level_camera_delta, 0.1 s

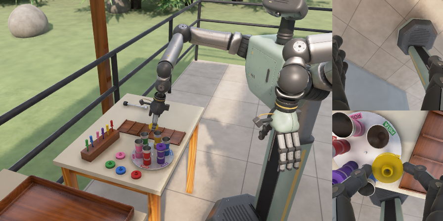R -55 815 1259, -19 98 0, 0 0 100, 46, tips 0 -33 145, 23 91 138, 0 31 146, -23 91 138. L 338 537 697, 0 100 0, -24 0 97, 126, tips 0 76 145, 23 -74 147, 0 -74 147, -23 -74 147. Base. Camera 974, 1 50 87, 100 -1 0

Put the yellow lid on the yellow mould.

R521504499500500499485t500503500i500500500m500496499 L500500500 B500500500
